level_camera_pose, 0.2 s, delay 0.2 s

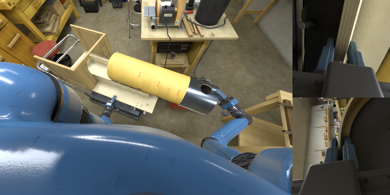R 485 627 334, -54 -3 84, 0 100 4, 12. L -300 904 417, 23 23 94, 6 -97 22, 27. Base. Camera 1391, 0 91 42, 100 0 0
R621657333446497584500600504012 L425726354523523594506403522027 B500500500

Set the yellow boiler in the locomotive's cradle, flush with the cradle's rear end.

R603655341445498584501600503000 L426727354524527593507404526000
